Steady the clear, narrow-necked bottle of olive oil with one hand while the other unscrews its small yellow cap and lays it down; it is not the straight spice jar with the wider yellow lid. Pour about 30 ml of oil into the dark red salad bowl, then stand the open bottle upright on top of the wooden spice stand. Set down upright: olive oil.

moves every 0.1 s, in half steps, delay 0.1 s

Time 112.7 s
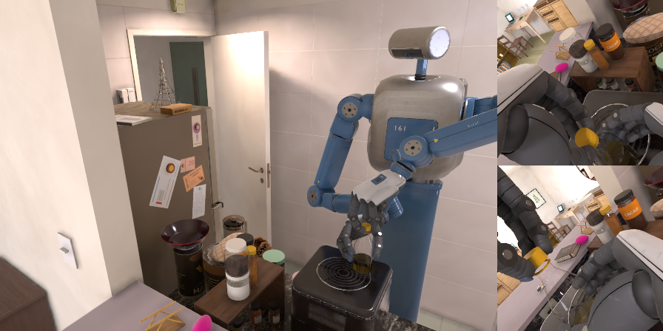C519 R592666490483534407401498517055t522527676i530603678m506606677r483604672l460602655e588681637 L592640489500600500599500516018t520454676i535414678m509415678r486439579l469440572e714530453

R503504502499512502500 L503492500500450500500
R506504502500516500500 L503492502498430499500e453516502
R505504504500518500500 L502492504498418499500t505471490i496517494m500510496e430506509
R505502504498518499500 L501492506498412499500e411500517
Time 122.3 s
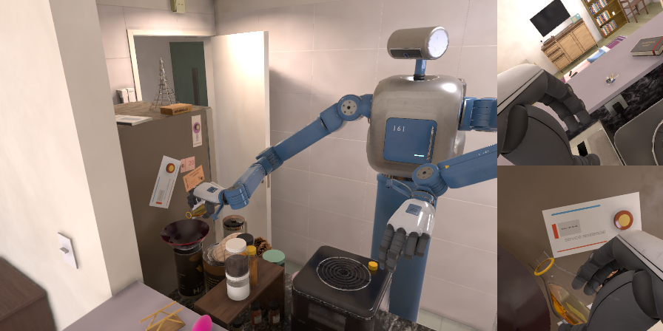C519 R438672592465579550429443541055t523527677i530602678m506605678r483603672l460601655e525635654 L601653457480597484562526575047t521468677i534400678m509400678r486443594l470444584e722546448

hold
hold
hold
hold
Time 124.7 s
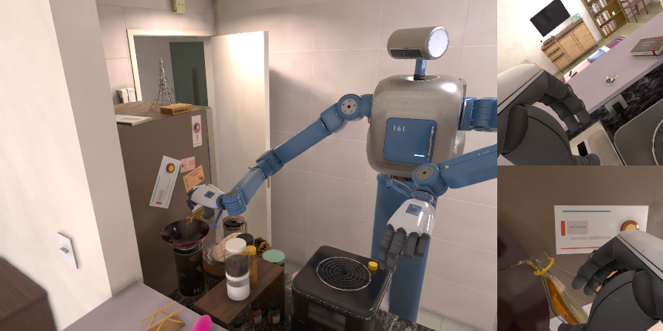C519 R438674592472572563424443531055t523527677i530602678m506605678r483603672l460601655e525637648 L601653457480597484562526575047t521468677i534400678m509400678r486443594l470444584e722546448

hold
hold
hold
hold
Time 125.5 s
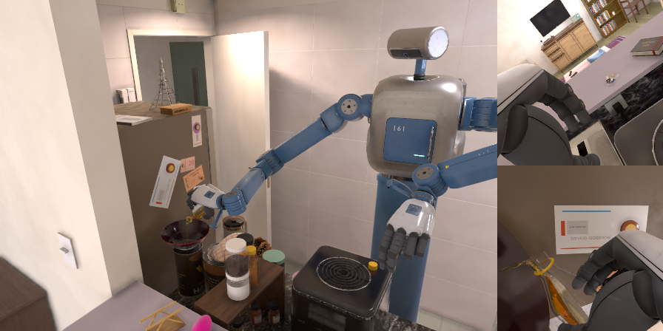C519 R438674592472572563424443531055t523527677i530602678m506605678r483603672l460601655e525637648 L601653457480597484562526575047t521468677i534400678m509400678r486443594l470444584e722546448

R505494504491500505500
R505492504487500507500
R505492504488500506500
R505492504491500505500
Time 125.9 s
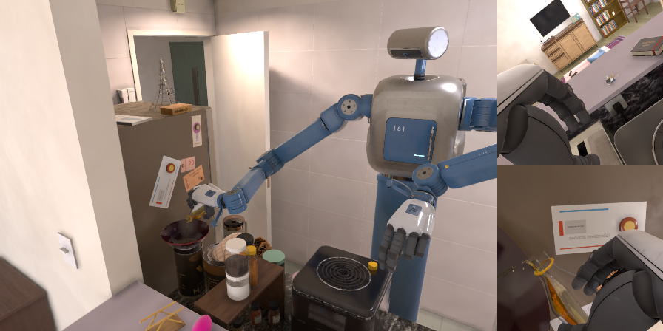C519 R438674592469576557426443536055t523527677i530602678m506605678r483603672l460601655e526638651 L601653457480597484562526575047t521468677i534400678m509400678r486443594l470444584e722546448

hold
hold
hold
hold
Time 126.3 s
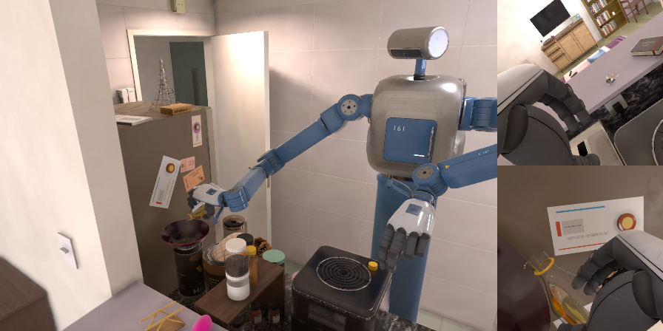C519 R438674592468577556427443537055t523527677i530602678m506605678r483603672l460601655e526638652 L601653457480597484562526575047t521468677i534400678m509400678r486443594l470444584e722546448

hold
hold
hold
hold
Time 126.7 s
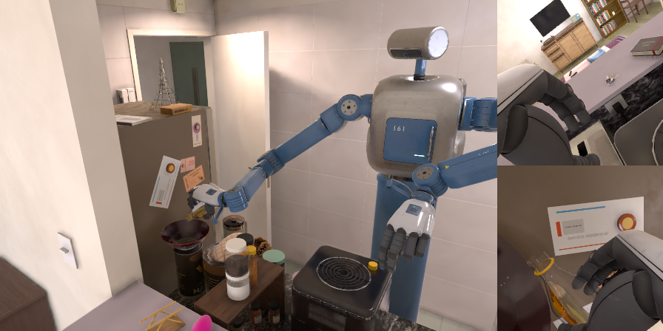C519 R438674592468577556427443537055t523527677i530602678m506605678r483603672l460601655e526638652 L601653457480597484562526575047t521468677i534400678m509400678r486443594l470444584e722546448

hold
hold
hold
hold
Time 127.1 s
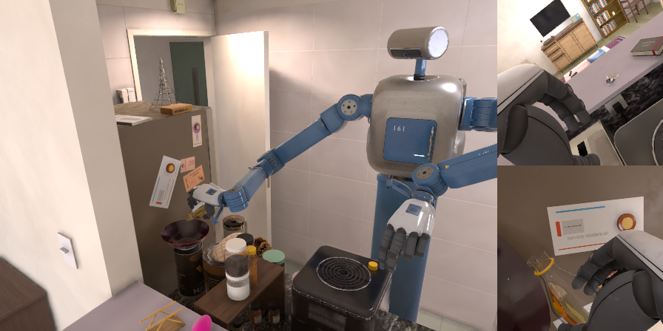C519 R438674592468577556427443537055t523527677i530602678m506605678r483603672l460601655e526638652 L601653457480597484562526575047t521468677i534400678m509400678r486443594l470444584e722546448

hold
hold
hold
hold
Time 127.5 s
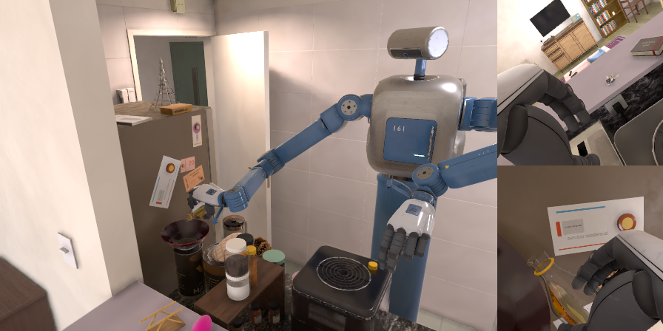C519 R438674592468577556427443537055t523527677i530602678m506605678r483603672l460601655e526638652 L601653457480597484562526575047t521468677i534400678m509400678r486443594l470444584e722546448

hold
hold
hold
hold
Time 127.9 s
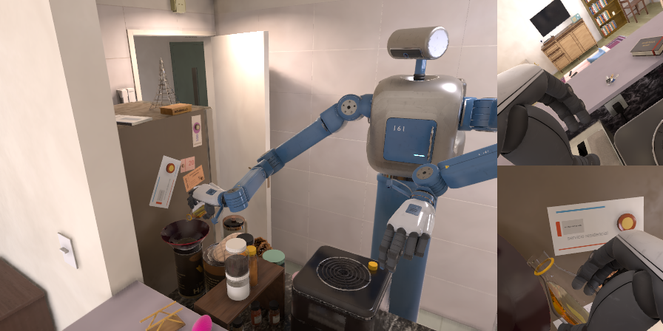C519 R438674592468577556427443537055t523527677i530602678m506605678r483603672l460601655e526638652 L601653457480597484562526575047t521468677i534400678m509400678r486443594l470444584e722546448

hold
hold
hold
hold
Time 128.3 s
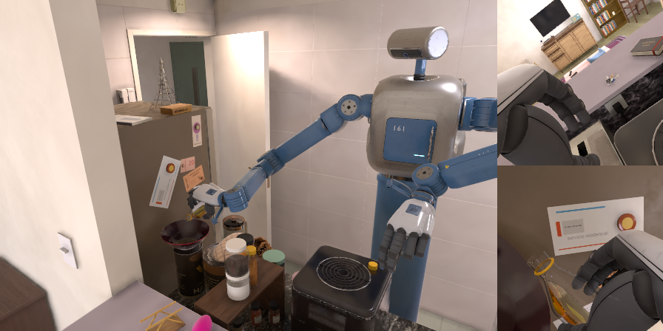C519 R438674592468577556427443537055t523527677i530602678m506605678r483603672l460601655e526638652 L601653457480597484562526575047t521468677i534400678m509400678r486443594l470444584e722546448

hold
hold
hold
hold
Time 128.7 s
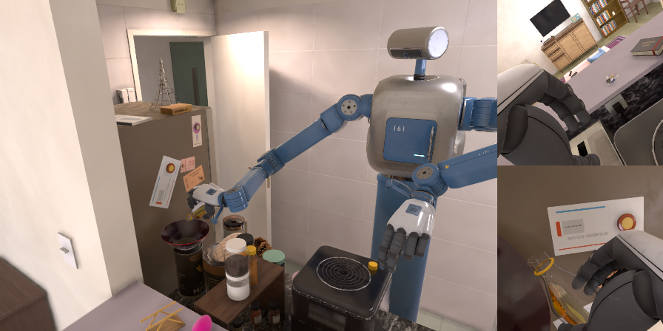C519 R438674592468577556427443537055t523527677i530602678m506605678r483603672l460601655e526638652 L601653457480597484562526575047t521468677i534400678m509400678r486443594l470444584e722546448

hold
hold
hold
hold
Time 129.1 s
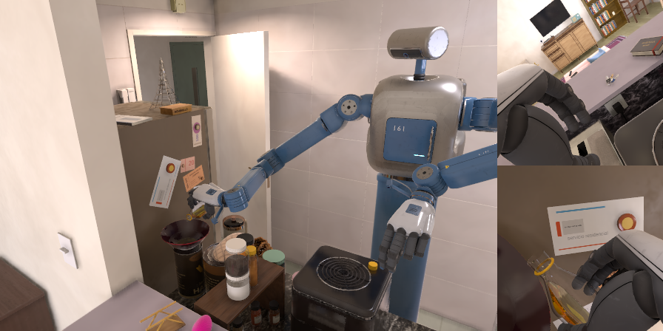C519 R438674592468577556427443537055t523527677i530602678m506605678r483603672l460601655e526638652 L601653457480597484562526575047t521468677i534400678m509400678r486443594l470444584e722546448

hold
hold
hold
hold
